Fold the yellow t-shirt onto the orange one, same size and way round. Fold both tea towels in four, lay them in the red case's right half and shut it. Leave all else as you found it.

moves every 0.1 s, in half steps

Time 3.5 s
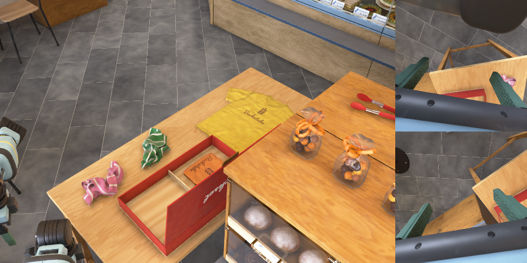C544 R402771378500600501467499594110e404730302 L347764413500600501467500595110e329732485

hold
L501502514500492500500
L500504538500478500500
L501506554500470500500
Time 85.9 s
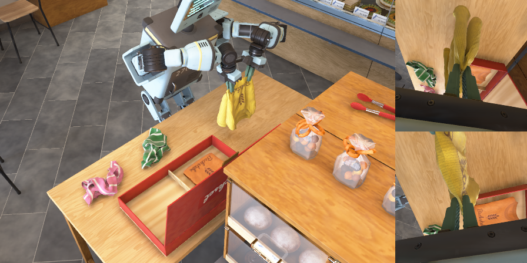C544 R529780604512599512567501425008e449721580 L549781622477595479567499425007e596761698

B500462500
B500462499
B501461499
B501460500
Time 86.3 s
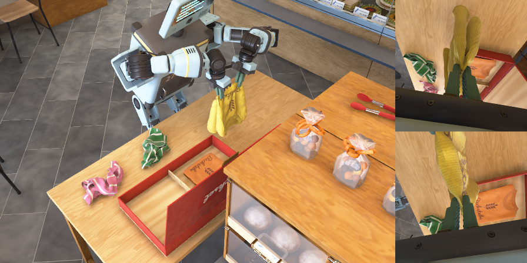C544 R518780593512599512567501425008e437721568 L539781612477595479566499425007e584761687

B500460500
B500461499
R500500502 B500462499
B500462500
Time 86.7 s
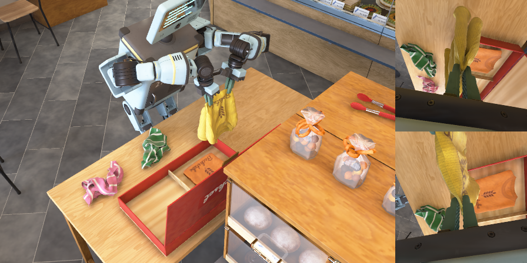C544 R504780580512599512566501425008e424721557 L524781599477595479566499425007e571761675

B500463500
B500464500
B501466499
B501467499
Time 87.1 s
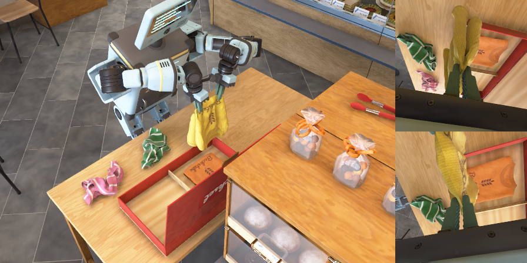C544 R492780570512599512566501425008e412721546 L513781588477595479566499425007e559761664

B500470500
B500472500
B500474500
B500476500
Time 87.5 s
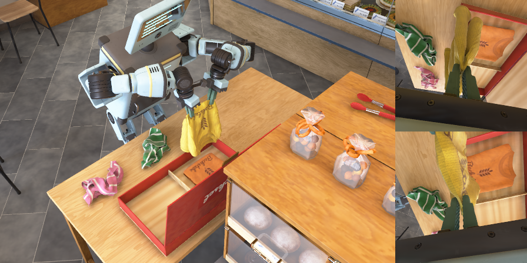C544 R484780562512599512566501425008e403721538 L504781580477595479566499425007e550761656

B500479500
B500482499
B500486499
B500488500
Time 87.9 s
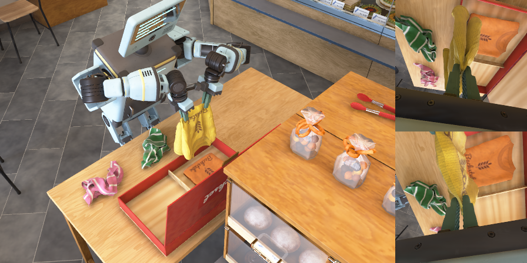C544 R478780556512599512566501425008e397721532 L498781575477595479566499425007e544761650

B500491500
B500495500
hold
hold
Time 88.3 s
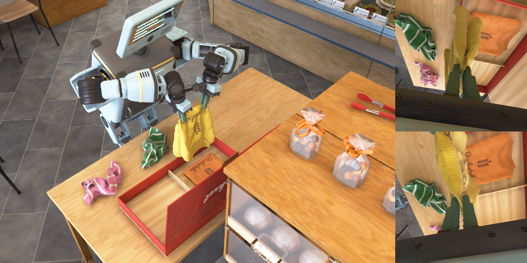C544 R477780555512599512566501425008e395721531 L497781573477595479566499425007e543761648

hold
hold
hold
hold
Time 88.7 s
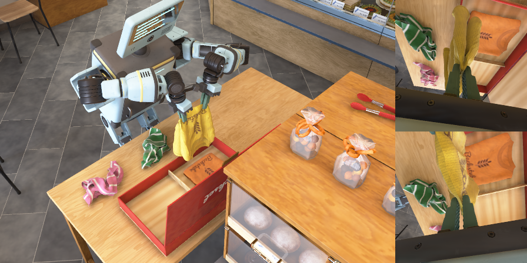C544 R477780555512599512566501425008e395721531 L497781574477595479566499425007e543761649

hold
hold
hold
hold
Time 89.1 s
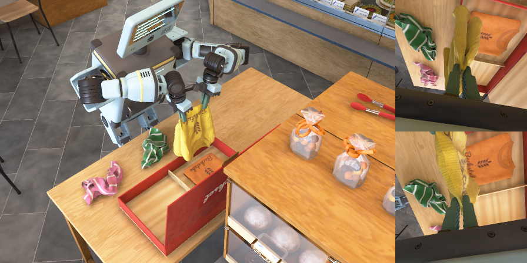C544 R477780555512599512566501425008e395721531 L497781574477595479566499425007e543761649

hold
hold
hold
hold
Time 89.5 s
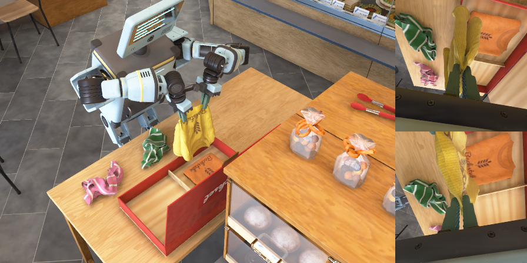C544 R477780555512599512566501425008e395721531 L497781574477595479566499425007e543761649

hold
hold
hold
R502500496 L502500496
R517502481496500496500 L517502481496500496500
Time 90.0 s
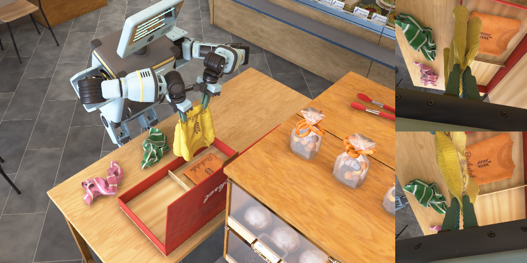C544 R477780555512599512566501425008e395721531 L497781573477595479566499425007e543761648

R534504464490500491500 L534504464490500491500
R545506454488500491500 L545506454488500491500
R545506452488500491500 L545506454488500491500
R543506452491498489500 L543504454491500489500
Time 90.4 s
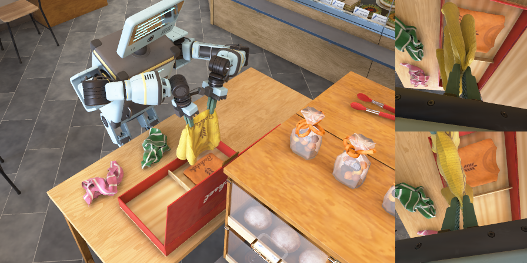C544 R486782546518598505566492425008e400723531 L506782565483595472566490425007e542761647

R541504452491498489500e520506503 L543504454491500489500
R543504452489500489500 L543504454489498489500
R545504454489500489500 L543504454488498491500
R543506454488500491500 L543504454488500491500
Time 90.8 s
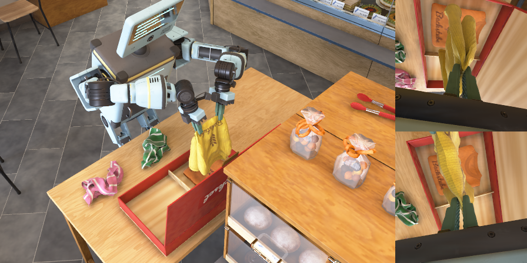C544 R495782536525597498566481427008e404726531 L515783555490593465565480427007e540762643

R543504454488500491500 L543504454489500489500e495496490
R543504454489500489500 L543504454489500489500
R543504454489500489500 L542502456489498489500
R543504454489500489500 L544504456489498489500
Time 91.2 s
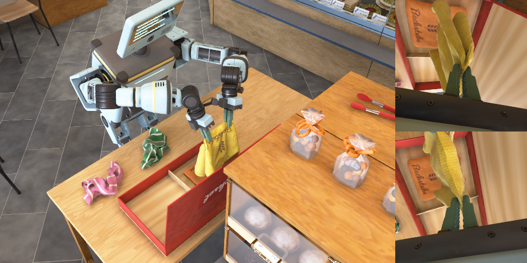C544 R504784526532594491564471429008e410729532 L524783545497591458564470429007e539761640

R543504454489500489500 L545506454488500491500
R540504458488498491500 L538506458488500491500
R536504462488498491500 L534504462489498489500
R528508469490500491500 L530506470490500491500
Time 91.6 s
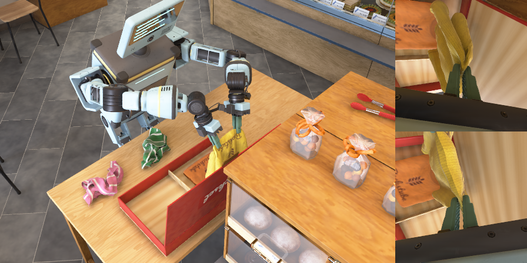C544 R513785517538591483563461432008e415733533 L533785536503587451562460432007e537763637

R523510475494500494500 L523510475492500494500
R519512479494500494500e512506505 L519514481494500496500
R515514485494500494500 L515514485494500496500
R513514485494500496500 L513514485494500494500
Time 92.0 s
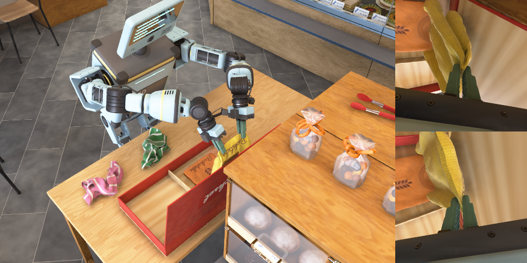C544 R518787513543588480560455434008e418735534 L538787531506585447560454434007e536765635

R513514485494500496500 L513514485494500494500
R513514485494500494500 L513514485494500494500e500502500
R511516487494500496500 L511516487494498496500
R509516490 L509516490
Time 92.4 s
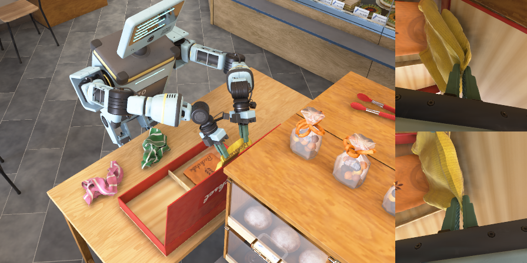C544 R520790510545586477559451436008e419738533 L540790529510582444558450436007e536766635

R506516492 L506518494
R506518494500500498500 L506518494
R504520496 L504520494
R504520496 L504520496
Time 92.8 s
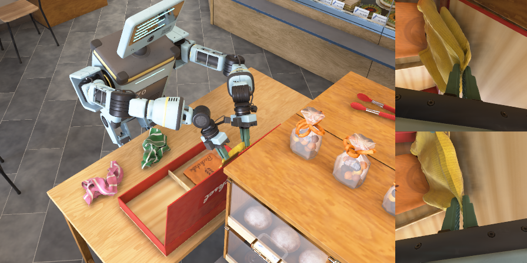C544 R522795508546585476558450436008e420740533 L542795527510582444558449437007e535768634

R504518496 L504518496
R502518498 L502518498
R498520502 L498520502
R494520508 L494520508
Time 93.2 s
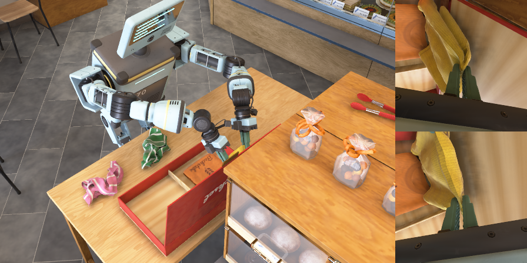C544 R522799508546585476558450436008e421742533 L542799527510582444558449437007e535770634

R489518511 L489518511
R485518515 L485516515
R483518517 L483518519
R481520519 L481520521
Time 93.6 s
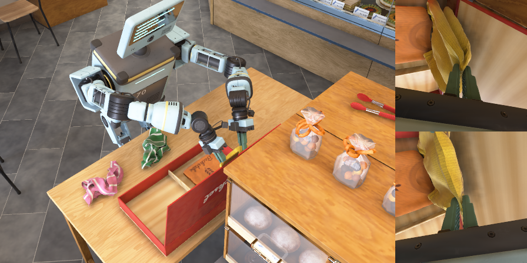C544 R519803511546585476558450436008e418741531 L539803530510582443558449437007e538773637

R481520521 L481520521
R481522521 L481522521
R481524521 L479526521500502500500
R479528523 L479528523
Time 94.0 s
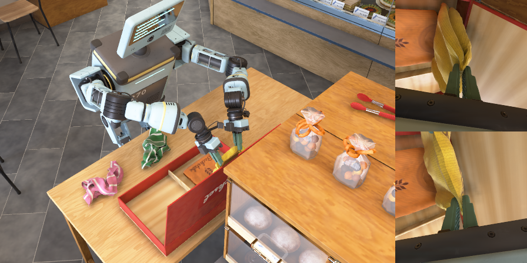C544 R515808515546585476558450436008e415740530 L535808534510582443558449437007e540776642

R479528523 L479528523e509508521
R479528523 L479528523
R479530523 L479528523
R479530523e491510489 L479530525
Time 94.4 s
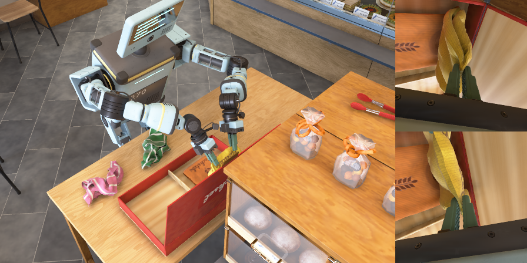C544 R511813520546585476558450436008e413738529 L531813538510582443558449437007e541779646

R479528521e493516488 L481528523
R479530523 L479528523
R479530523 L479528523
R479526523e490508491 L479528523
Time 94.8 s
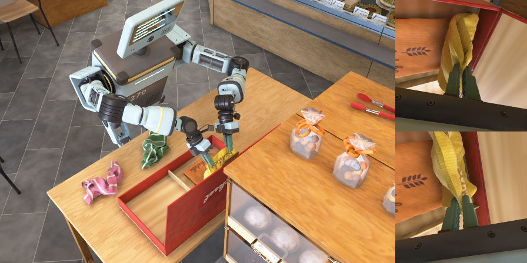C544 R506820525546585476558450436008e411740527 L526820544510582443558449437007e543782650

R479530523500500502500e489522485 L479530523
R479530523 L479528523
R481528523 L479528523
R481528523 L479528523
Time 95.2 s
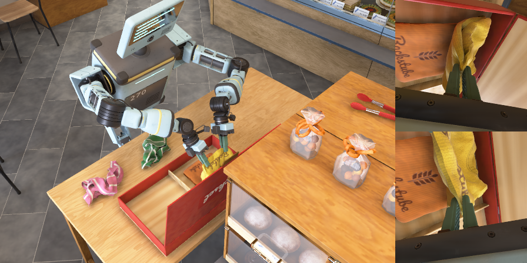C544 R501826530546586476559450436008e410744525 L521826549510582443558449437007e543786653

R479530523 L479530525
R479530523 L479528523
R479528523 L479528523
R479528523 L479528523
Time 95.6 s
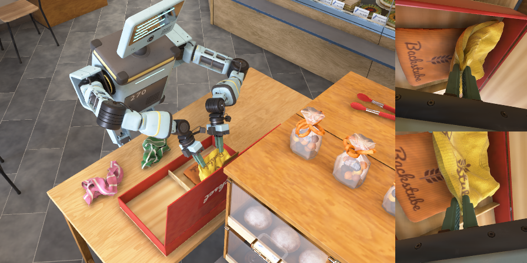C544 R496833535546586476559450436008e410746524 L516833554510582443558449437007e543790657

R479530523 L479528523
R479530523 L479528523e499510512
R479528521 L479528523
R481528523 L479528523
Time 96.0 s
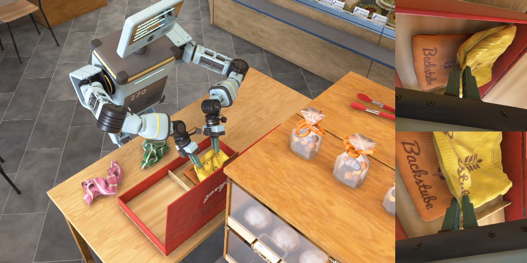C544 R492838539546586476559451436008e410750523 L512838558510582443558449437007e543792659

R481528521 L481528521
R483524519 L483524519
R485522517 L485522517
R487522515e506514500 L485520515
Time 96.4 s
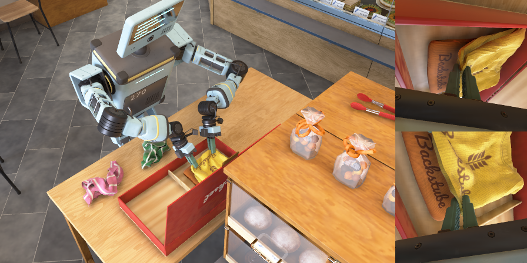C544 R488844544546586476559451436008e410754522 L508844563510582443558449437007e542796661

R487520515e502510498 L487520515
R487518515e502512498 L487520513
R485520513e504514500 L487518513
R487520513 L487520513
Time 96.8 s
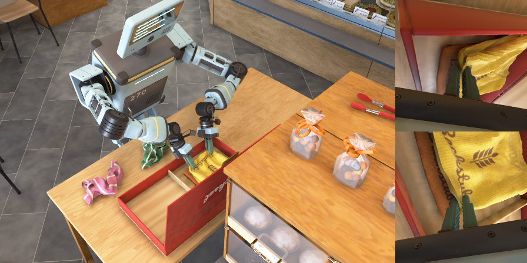C544 R485849547546586476559451436008e411757522 L505849566510582443558449437007e542799663

R487518513 L489518513
R491512510 L491512510
hold
hold
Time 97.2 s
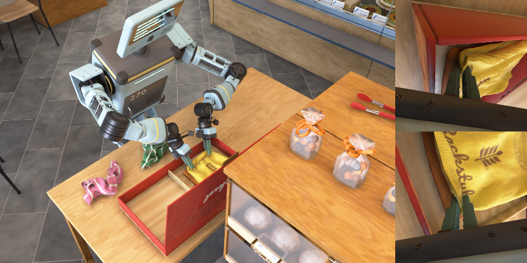C544 R484851549546586476559451436008e411759522 L504851568510582443558449437007e541800664

hold
hold
hold
R500502498
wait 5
R496500500 L496500500
R492500500e486512491 L492500498502500500500
